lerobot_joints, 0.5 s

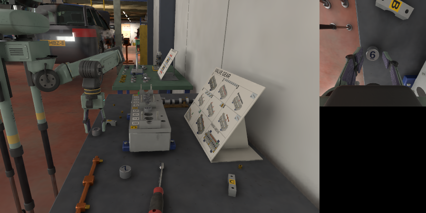R joints -30 105 81 134 74 86 -14, 490 -212 35, 0 0 -100, 100 0 0, 52. Torso joints 602. Base. Camera 681 -1053 418, 9 94 -33, 100 -9 2
{"j1.pos": -30.5, "j2.pos": 104.7, "j3.pos": 81.4, "j4.pos": 133.8, "j5.pos": 73.6, "j6.pos": 85.9, "j7.pos": -13.8, "grip.pos": 44, "t1.pos": 602.0, "forward.pos": 0.0, "left.pos": 0.0, "turn_left.pos": 0.0}

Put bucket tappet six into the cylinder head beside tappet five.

{"j1.pos": -30.5, "j2.pos": 104.7, "j3.pos": 81.4, "j4.pos": 133.8, "j5.pos": 73.6, "j6.pos": 85.8, "j7.pos": -13.8, "grip.pos": 23, "t1.pos": 602.0, "forward.pos": 0.1, "left.pos": -0.2, "turn_left.pos": 0.0}
